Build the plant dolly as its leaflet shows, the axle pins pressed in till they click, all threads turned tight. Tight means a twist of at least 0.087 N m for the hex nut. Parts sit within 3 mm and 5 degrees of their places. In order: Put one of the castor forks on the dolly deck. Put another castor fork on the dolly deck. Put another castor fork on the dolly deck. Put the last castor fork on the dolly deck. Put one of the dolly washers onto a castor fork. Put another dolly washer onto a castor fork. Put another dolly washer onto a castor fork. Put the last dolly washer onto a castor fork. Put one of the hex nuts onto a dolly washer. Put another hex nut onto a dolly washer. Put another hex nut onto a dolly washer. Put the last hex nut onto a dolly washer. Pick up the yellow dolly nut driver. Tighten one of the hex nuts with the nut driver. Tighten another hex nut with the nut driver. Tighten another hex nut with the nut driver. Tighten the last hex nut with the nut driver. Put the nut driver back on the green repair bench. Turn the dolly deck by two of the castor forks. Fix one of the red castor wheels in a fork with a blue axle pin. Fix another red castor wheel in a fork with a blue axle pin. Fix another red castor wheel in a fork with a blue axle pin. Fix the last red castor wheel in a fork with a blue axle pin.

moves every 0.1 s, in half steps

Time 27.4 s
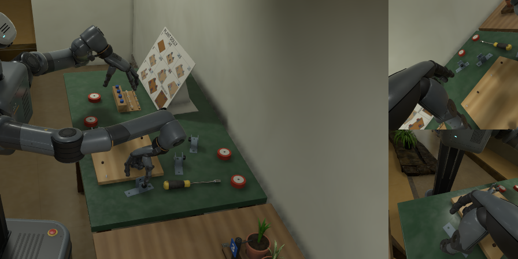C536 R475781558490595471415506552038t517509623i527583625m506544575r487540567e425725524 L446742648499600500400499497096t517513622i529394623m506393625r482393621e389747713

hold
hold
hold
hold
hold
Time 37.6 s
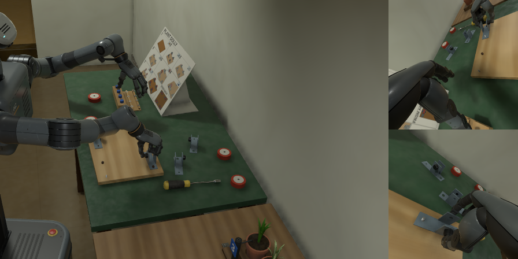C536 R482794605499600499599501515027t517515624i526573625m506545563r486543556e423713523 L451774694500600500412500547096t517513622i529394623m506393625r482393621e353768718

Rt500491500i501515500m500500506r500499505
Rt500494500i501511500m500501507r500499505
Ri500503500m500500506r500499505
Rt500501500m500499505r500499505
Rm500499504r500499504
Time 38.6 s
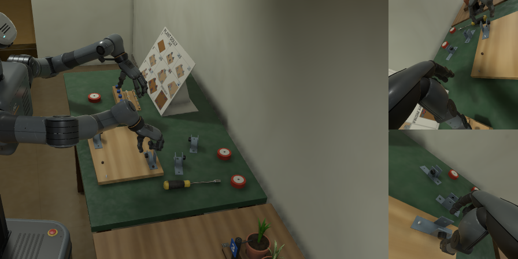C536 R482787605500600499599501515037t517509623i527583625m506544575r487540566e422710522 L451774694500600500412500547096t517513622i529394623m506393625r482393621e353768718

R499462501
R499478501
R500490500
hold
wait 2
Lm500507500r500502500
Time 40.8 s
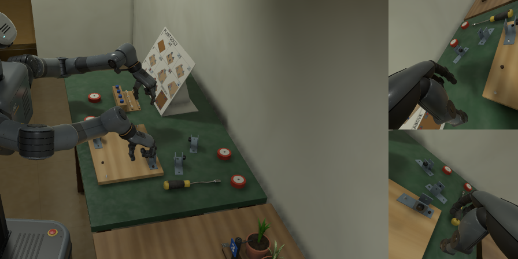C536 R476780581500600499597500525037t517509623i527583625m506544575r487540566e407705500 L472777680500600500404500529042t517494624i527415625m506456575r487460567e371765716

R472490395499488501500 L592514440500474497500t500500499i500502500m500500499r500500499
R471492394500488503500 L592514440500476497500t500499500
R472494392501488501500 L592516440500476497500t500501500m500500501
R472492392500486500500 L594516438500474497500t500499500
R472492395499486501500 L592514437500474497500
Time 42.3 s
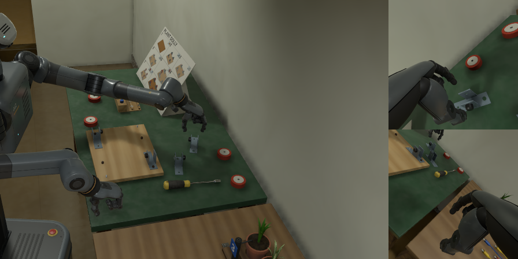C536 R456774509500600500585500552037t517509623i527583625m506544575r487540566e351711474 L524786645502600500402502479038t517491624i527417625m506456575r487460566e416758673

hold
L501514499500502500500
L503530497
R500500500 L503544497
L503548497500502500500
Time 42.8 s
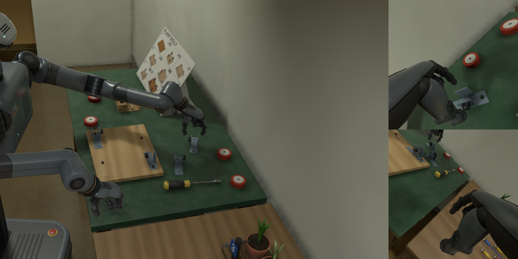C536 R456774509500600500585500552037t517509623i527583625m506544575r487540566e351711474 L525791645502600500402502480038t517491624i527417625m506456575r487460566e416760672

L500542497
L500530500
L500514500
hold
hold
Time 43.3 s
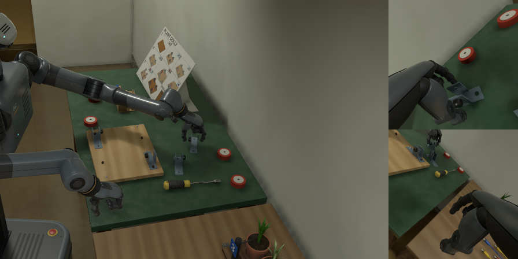C536 R456774509500600500585500552037t517509623i527583625m506544575r487540566e351711474 L525798645502600500402502481038t517491624i527417625m506456575r487460566e415762671

hold
Lt500496500i500504500
hold
Li500504500
Lt500497500i500505500
Lt500497500i500505500
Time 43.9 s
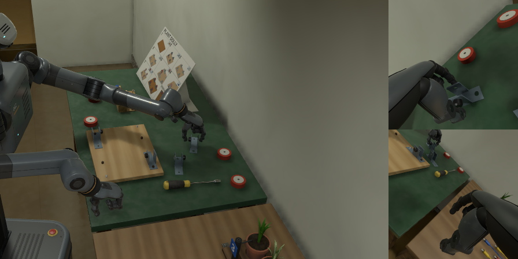C536 R456774509500600500585500552037t517509623i527583625m506544575r487540566e351711474 L525798645502600500402502481031t517487624i526422625m506456575r487460566e415762671

Lt499497500i499506500
Lt499496500i499506500
Lt500496500i500506500
Lt500496500i500501500
Lt501484497i498517495m500500499r500500499
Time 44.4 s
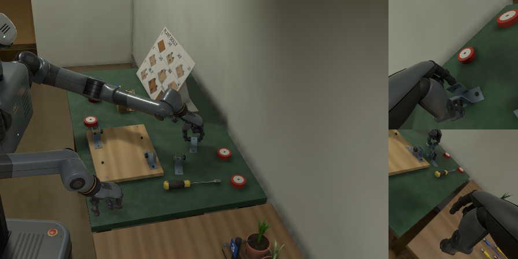C536 R456774509500600500585500552037t517509623i527583625m506544575r487540566e351711474 L525798645502600500402502481024t516483624i526428626m506456575r487460566e415762671

Lt503467491i497533487m500500497r500500497
Lt505456482i496543477
L500492500t506462487i497536483m500500497r500500497
L500478500t508470491i498529488m500500497r500500497
L500462500t509478495i498522492m500500497r500500497
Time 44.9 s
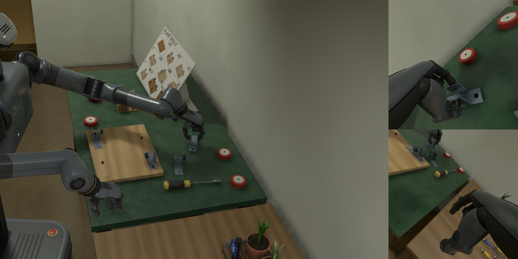C536 R456774509500600500585500552037t517509623i527583625m506544575r487540566e351711474 L525795645502600500402502481021t512481623i525432624m506456570r487460562e415761671

L500450500t509481496i498519494m500500497r500500497
L499450501t507477495i498521493m500500497r500500497
L499460501t506472493i498525491m500500497
L500474500t505467490i497529488m500500497r500499498
Lt506463488i497533485m500500497
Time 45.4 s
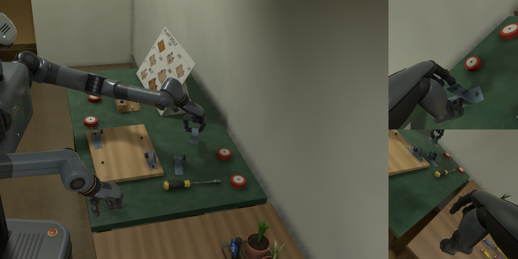C536 R456774509500600500585500552037t517509623i527583625m506544575r487540566e351711474 L525786645502600500402502481022t515482623i525432625m506456566r487460558e417758672

Lt507459485i497536482m500499498r500499499
Lt509456483i497540479r500499499
Lm500499499r500498499
L494490497500506500500
L487476493500518500500
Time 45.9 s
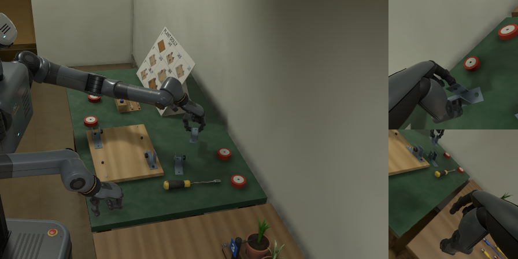C536 R456774509500600500585500552037t517509623i527583625m506544575r487540566e351711474 L525785644502600500401502483021t513481623i525432624m506455563r486457556e417758672

L475460486500532500500
L459450476500546500500e486496542
L442452464501558501500
L427464457501566501500
L416478448500570500500
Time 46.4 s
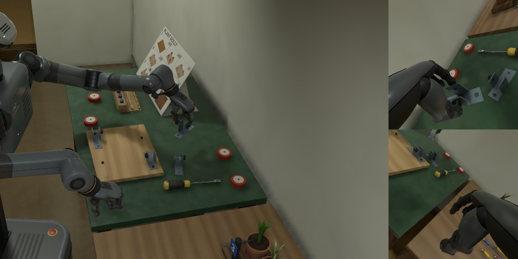C536 R456774509500600500585500552037t517509623i527583625m506544575r487540566e351710474 L510774636503600500406502534021t513481623i525432624m506455563r486457556e412758682

L408490444500570500500t512457483
L406496441501570501500
L404500440501570501500
L403500438500570503500
L404500440500570503500
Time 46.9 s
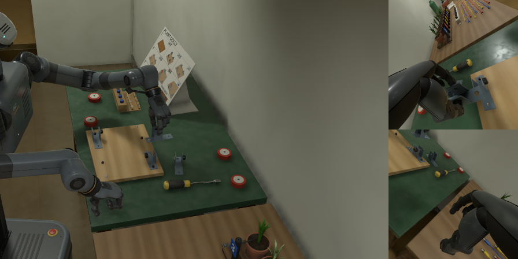C536 R456774509500600500585500552037t517509623i527583625m506544575r487540566e351710474 L487773622503600499440502580021t516481623i525432624m506455563r486457556e406763689

L404500440501570501500
L404500440500570500500
L404500440499570501500
L403500438500572503500
L404500440501572501500
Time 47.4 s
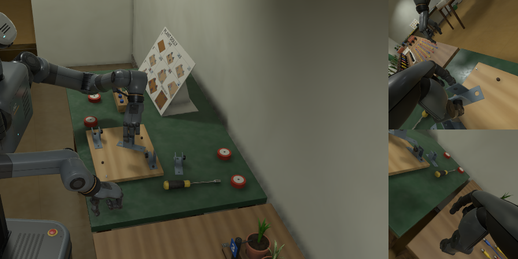C536 R456774509500600500585500552037t517509623i527583625m506544575r487540566e351710474 L459773604503600498508502600021t516481623i525432624m506455563r486457556e407765686

L404500440501570501500
L408510441500570503500
L417524447499570501500
L428538456500568500500
L444548466500562500500
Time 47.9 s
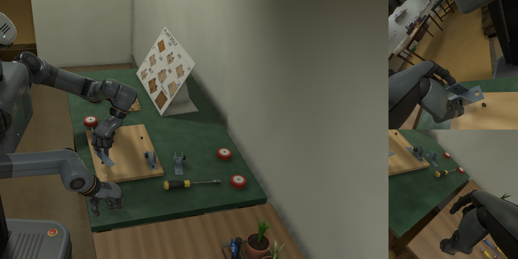C536 R456774509500600500585500552037t517509623i527583625m506544575r487540566e351710474 L437779591502600497567501575021t516481623i525432624m506455563r486457556e410767677

L461550474500550500500e511494480
L475542483501534501500e511484494
L487526493501520501500
L494510497499508501500
hold
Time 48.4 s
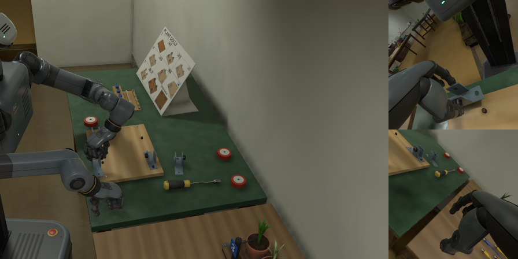C536 R456774509500600500585500552037t517509623i527583625m506544575r487540566e351710474 L432787588500600496582502557021t516481623i525432624m506455563r486457556e412766674

hold
hold
L517500506499504499500
L532502513499506499500
L535506513499508499500
L528508509499506499500e508484500
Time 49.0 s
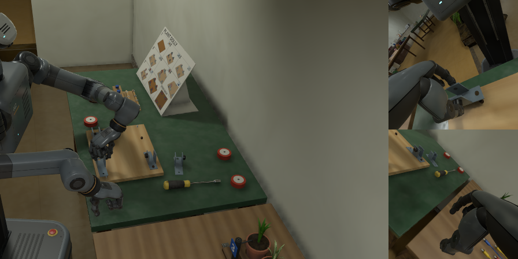C536 R456774509500600500585500552037t517509623i527583625m506544575r487540566e351710474 L437788590501600495584502554021t516481623i525432624m506455563r486457556e413765673

L516506504e507484504
hold
hold
hold
hold
L500502500500502500500
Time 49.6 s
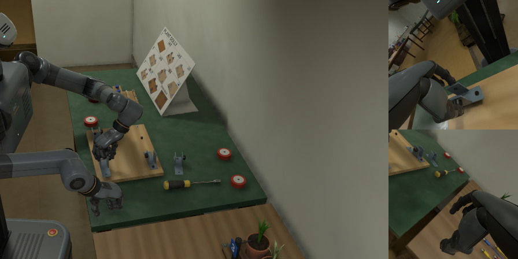C536 R456774509500600500585500552037t517509623i527583625m506544575r487540566e351710474 L439789590501600495585502553021t516481623i525432624m506455563r486457556e414763673

L499504501
L499506501
L500506500
L500506500
L500508500
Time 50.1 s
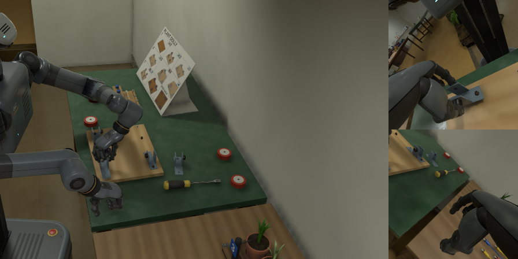C536 R456774509500600500585500552037t517509623i527583625m506544575r487540566e351710474 L439791590501600495585502553021t516481623i525432624m506455563r486457556e413764673

L500508500
L499506499
L497506500
L499506501t508456482
L500504500
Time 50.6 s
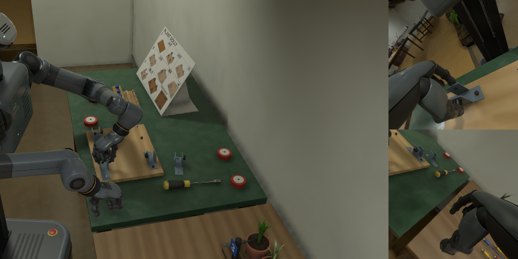C536 R456774509500600500585500552037t517509623i527583625m506544575r487540566e351710474 L439792590501600495585502553021t516481623i525432624m506455563r486457556e413764673

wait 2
L500500500t504476494i498522492
Lt500501500i500501500
Li500499500
Lt501501500i500499500
Lt501501500i500499500
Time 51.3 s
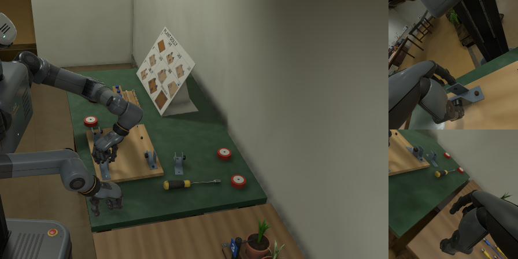C536 R456774509500600500585500552037t517509623i527583625m506544575r487540566e351711474 L439792590501600495585502553026t516484623i526429625m506455563r486457556e413764673

Lt501502500i500498500
Lt501507500i501492500m500501504r500501504
Lt501509500i502485500m500502507r500501505
Lt500505500i501489500m500502507r500501505
Li500496500m500500506r500501505
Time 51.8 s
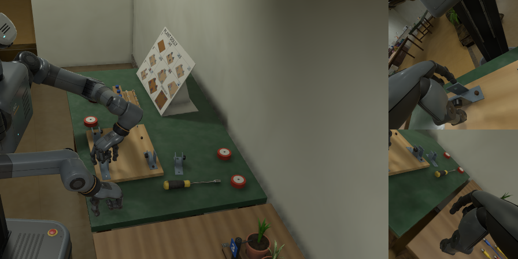C536 R456774509500600500585500552037t517509623i527583625m506544575r487540566e351711474 L439793590501600495585502553039t517492623i527416625m506457570r487458561e413764673

Lt500499500i500501500m500499505r500501505
Lr500501504
L500494500m500500502
L500482500
L499468501
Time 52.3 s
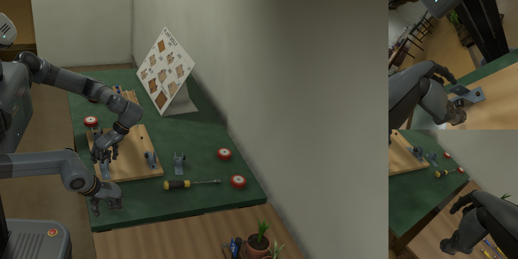C536 R456774509500600500585500552037t517509623i527583625m506544575r487540566e351710474 L439790590501600495585502553038t517491623i527417625m506456575r487460566e413764673

L499454501e513474502
L500454500e516464504
L500462500e513466504
L500476500e508476503
hold
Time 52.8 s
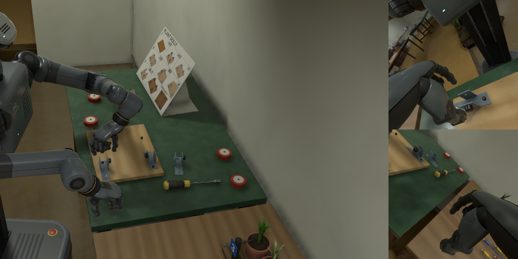C536 R456774509500600500585500552037t517509623i527583625m506544575r487540566e351710474 L439781590501600495585502553038t517491623i527417625m506456575r487460566e416756674

hold
hold
L511500503500488500500
L525500509500472500500
L539500514500454500500
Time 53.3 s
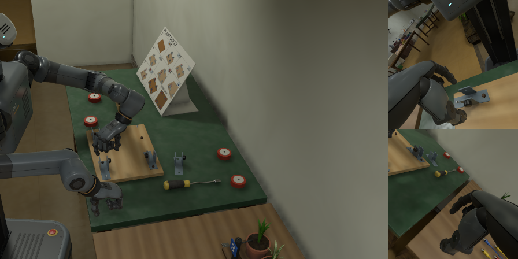C536 R456774509500600500585500552037t517509623i527583625m506544575r487540566e351710474 L442781591502600495579502561038t517491623i527417625m506456575r487460566e416756676

L551500517500440500500
L561500522500432500500
L565500523499428501500
L565498520499428501500
L565498520500428500500
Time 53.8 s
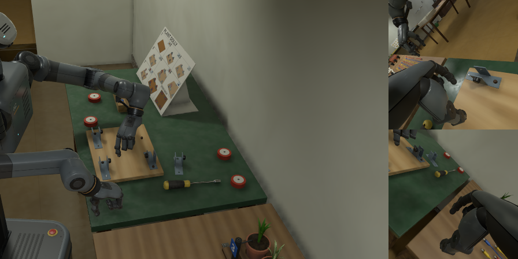C536 R456774509500600500585500552037t517509623i527583625m506544575r487540566e351710474 L460781597502600497522502597038t517491623i527417625m506456575r487460566e411758685

L563498522500426500500
L563500522500426500500
L566502522499426499500
L566500522499426499500e496496510
L565500520500428500500e500494503
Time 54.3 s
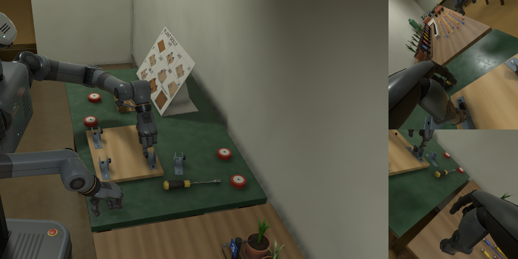C536 R456774509500600500585500552037t517509623i527583625m506544575r487540566e351710474 L478781603502600499454502589038t517491623i527417625m506456575r487460566e409757689

L565498520500428500500
L565500520499426499500
L565500520499426499500
L565500520499426499500
L565500520500426500500
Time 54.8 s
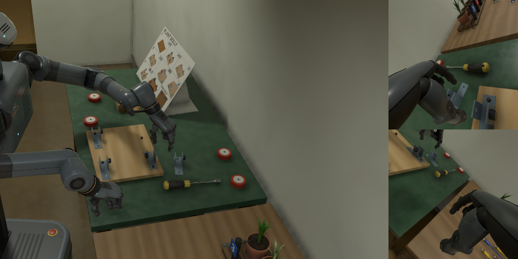C536 R456774509500600500585500552037t517509623i527583625m506544575r487540566e351710474 L495781608502600499408502540038t517491623i527417625m506456575r487460566e412757684

L564504519500426500500
L562506517500426500500
L555514516500430500500
L545520514500438497500
L531522509501452499500
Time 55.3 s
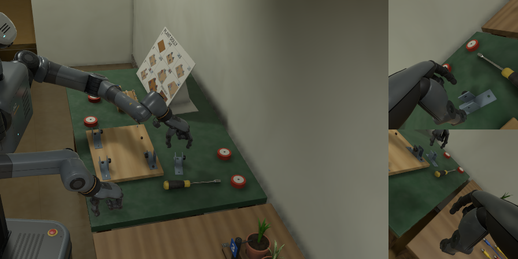C536 R456774509500600500585500552037t517509623i527583625m506544575r487540566e351710474 L510784613502600500402501478038t517491623i527417625m506456575r487460566e418756669

L518518504501468499500
L507510501501484499500
hold
hold
L500512500e500498506
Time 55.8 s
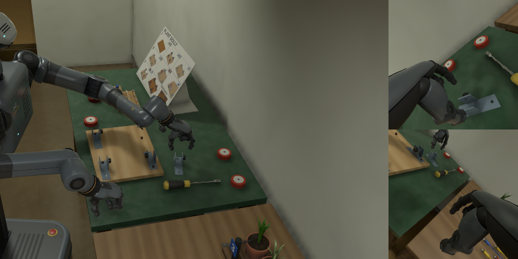C536 R456774509500600500585500552037t517509623i527583625m506544575r487540566e351710474 L512786613502600500405502468038t517491623i527417625m506456575r487460566e419756664

L500528500500502500500
L500542500
L499548499
L499540501
L499528501
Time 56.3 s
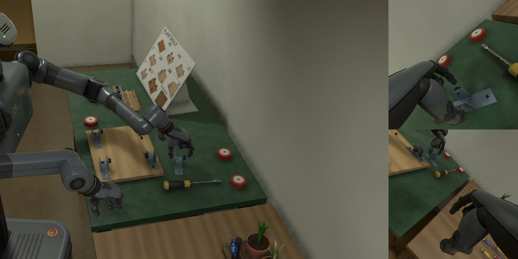C536 R456774509500600500585500552037t517509623i527583625m506544575r487540566e351710474 L512796613502600500405502468038t517491623i527417625m506456575r487460566e418759664

L500516500
hold
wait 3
Lt500498500i500503500
Lt500496500i499505500
Lt500496500i499505500
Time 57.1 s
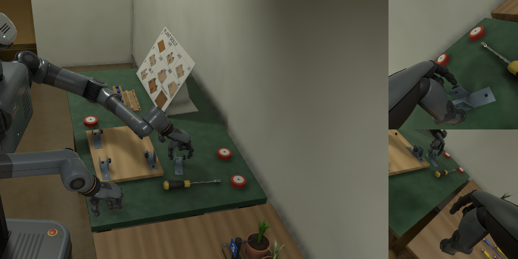C536 R456774509500600500585500552037t517509623i527583625m506544575r487540566e351710474 L512798613502600500405502469035t517489623i527419625m506456575r487460566e417760664

Lt500497500i500505500
Lt500497500i500505500
Lt500497500i500505500
Lt500496500i500505500
Lt500496500i500502500
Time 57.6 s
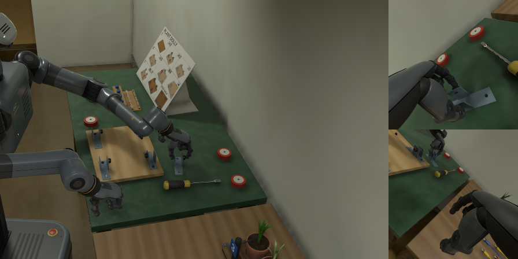C536 R456774509500600500585500552037t517509623i527583625m506544575r487540566e351710474 L512798613502600500405502469027t517485623i526426625m506456575r487460566e417760664

Lt500496500i500499500
Lt500493499i499508498
Lt502476494i498525492m500500497r500500498
Lt504461487i497539483r500500497
L500496500t505458484i496541480m500500497r500500497
L500484500t507457483i496542479m500500497r500500497
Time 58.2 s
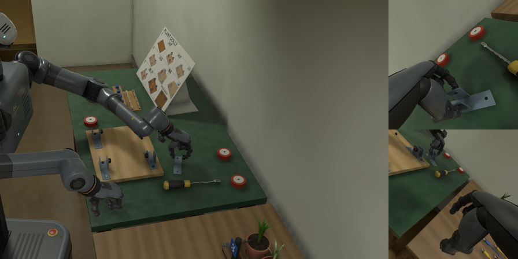C536 R456774509500600500585500552037t517509623i527583625m506544575r487540566e351710474 L512798613502600500405502468020t512479623i526430624m506456572r487460564e417760664

L499470499t510458483m500500497r500500497
L497456500t512461486i497540481m500500497r500500497
L499448501t512468490i497535486m500500497r500500497
L501454501t512465488i497538483m500500497
L500466500t511460484i497542479m500500497r500499497
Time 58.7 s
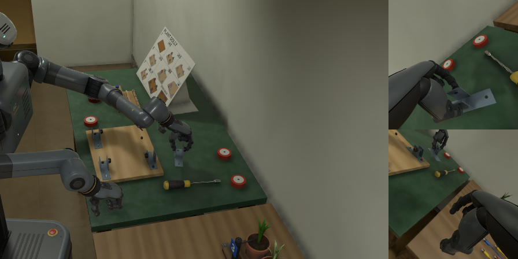C536 R456774509500600500585500552037t517509623i527583625m506544575r487540566e351710474 L512787613502600500405502469020t514479623i526429625m506456567r487460559e419756664

L500484500t509458483i496543478m500500497
L500494500m500499498
Li496544477m500499498r500499499
Lt510459483
L499496501500502500500
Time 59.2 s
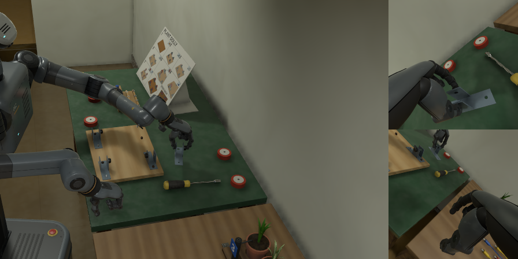C536 R456774509500600500585500552037t517509623i527583625m506544575r487540566e351710474 L512785613502600500405502469020t514478623i526429625m506455563r487458557e419755664

L494486503500514500500
L491474506500526500500
L483464511500544500500e491490554
L474458517500558500500
L467458524499566499500
